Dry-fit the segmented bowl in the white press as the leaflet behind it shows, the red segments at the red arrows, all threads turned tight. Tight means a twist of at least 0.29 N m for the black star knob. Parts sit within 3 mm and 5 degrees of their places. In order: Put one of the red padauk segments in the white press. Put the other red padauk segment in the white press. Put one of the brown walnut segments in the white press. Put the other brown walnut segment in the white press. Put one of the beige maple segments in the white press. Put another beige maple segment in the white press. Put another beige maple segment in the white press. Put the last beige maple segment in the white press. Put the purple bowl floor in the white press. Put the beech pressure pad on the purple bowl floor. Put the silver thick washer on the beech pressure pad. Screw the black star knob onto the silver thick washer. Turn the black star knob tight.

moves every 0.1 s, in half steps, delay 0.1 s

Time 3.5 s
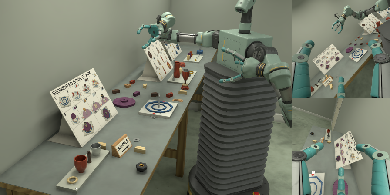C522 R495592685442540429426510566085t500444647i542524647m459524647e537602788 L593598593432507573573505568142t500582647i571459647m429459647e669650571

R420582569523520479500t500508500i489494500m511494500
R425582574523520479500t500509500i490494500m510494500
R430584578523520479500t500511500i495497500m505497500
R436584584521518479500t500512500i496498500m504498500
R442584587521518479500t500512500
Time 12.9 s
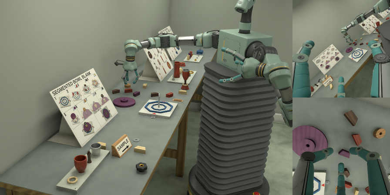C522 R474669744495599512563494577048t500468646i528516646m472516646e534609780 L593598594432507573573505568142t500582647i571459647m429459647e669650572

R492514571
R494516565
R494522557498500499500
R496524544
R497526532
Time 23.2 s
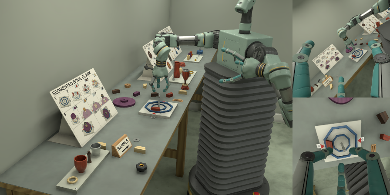C522 R522658686495599512576496565049t500467646i528516647m472516646e528600752 L593598593432507573573505568142t500582647i571459647m429459647e669650571

R539488609492426498500
R539494609492426498500
R539496611493426496500
R537498611493426496500
R537500609493426494500
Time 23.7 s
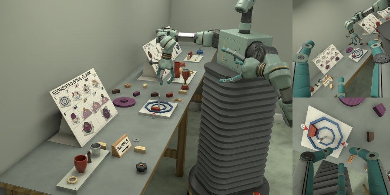C522 R530656708492600502531500595049t500467646i528516647m472516646e533598780 L593598593432507573573505568142t500582647i571459647m429459647e669650571

R537506609493426494500
R536514606493426494500
R536522606493426494500
R533536601496426493500
R532550592496426493500
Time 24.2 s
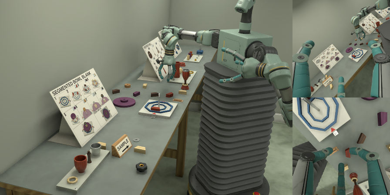C522 R538660733497600493472506596049t500467646i528516647m472516646e548599806 L593598594432507573573505568142t500582647i571459647m429459647e669650571

R526562576498428491500
R519570557498432491500
R512568537498444493500
R507560521499460496500
R504542509499476498500
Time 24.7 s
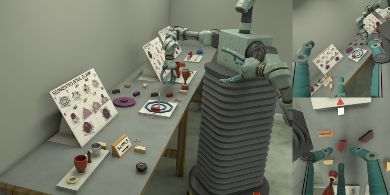C522 R542672744506600493435509575049t500467646i528516647m472516646e557604816 L593598594432507573573505568142t500582647i571459647m429459647e669650571

R503522505
R501506502500496500500
hold
hold
hold
hold
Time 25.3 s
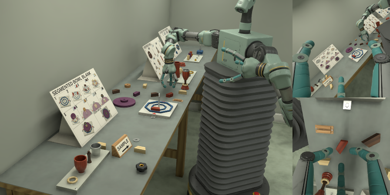C522 R542677745507600493430510570049t500467646i528516647m472516646e557605815 L593598594432507573573505568142t500582647i571459647m429459647e669650571

hold
R502498499
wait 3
R500512500
R498526499
R498540499
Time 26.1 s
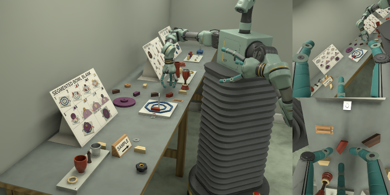C522 R542678744507600493430510570049t500467646i528516647m472516646e556605815 L593598594432507573573505568142t500582647i571459647m429459647e669650571

R498546499500498500500
R500548500
R501546502t500504500i496498500m503498500
R501538502t500505500i496497500m504498500
R502530501t500505500i496497500m504498500
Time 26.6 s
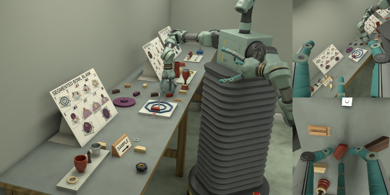C522 R542688744507599493429510570045t500469646i526515647m473515646e555610813 L593598594432507573573505568142t500582647i571459647m429459647e669650571

R502518501t500505500i496497500m504498500
R502508501498500499500t500505500i496498500m504498500
Rt500505500i496498500m504498500
Rt500499500i500500499m504497500
Ri501500500m504497500
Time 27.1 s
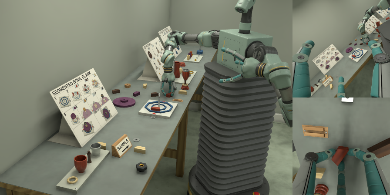C522 R541691744508599493429511570034t500475647i521513647m478513647e555611813 L593598594432507573573505568142t500582647i571459647m429459647e669650571

Rm504497500
Rt500502500m500499500
Rt500506498i496497498m503497498
Rt500509497i491495496m507495496
Rt500510496i489493495m510493495
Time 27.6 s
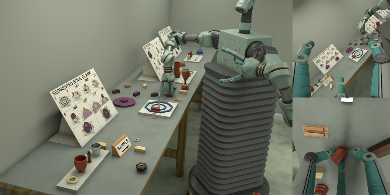C522 R541691744508599493429511570030t500474647i519512646m483511646e555611813 L593598594432507573573505568142t500582647i571459647m429459647e669650571

Ri493494497
Rt500510496i497494498m505493497
R502486501t500510497i496495498m505494497
R502466501
R498450491500502500500
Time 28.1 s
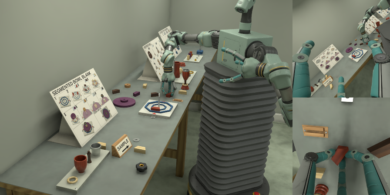C522 R542690744508599493429511570024t500475647i514511644m488511644e555610813 L593598594432507573573505568142t500582647i571459647m429459647e669650571

R493446475500506500500
R486452454500518500500
R480460434498534499500i497495498m503493497
R475466422496550499500
R472472415494562498500
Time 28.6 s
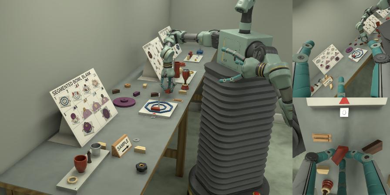C522 R539681736507599491438511578024t500475647i514511644m488511644e549608807 L593598594432507573573505568142t500582647i571459647m429459647e669650571

R471478413494570498500
R471482413494574498500
R471484413494576498500
R473488413494576500500
R476492418494572500500t500510496i498494498m502493498
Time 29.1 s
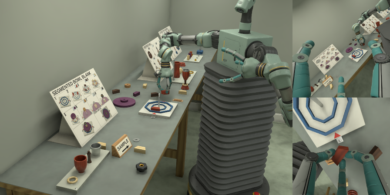C522 R532677717502599485485515598024t500475647i514511644m488511644e541612794 L593598594432507573573505568142t500582647i571459647m429459647e669650571

R477500427495568503500
R482506441496556501500
R487514457498542501500
R493516475498526501500e491512473
Ri497495498m504494497
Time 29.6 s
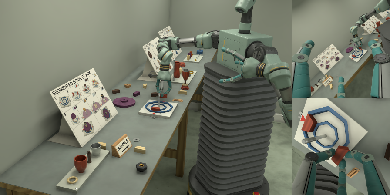C522 R528678703495598483527517595024t500475647i514511644m488511644e536617783 L593598593432507573573505568142t500582647i571459647m429459647e669650571

hold
hold
hold
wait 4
R501498504
hold
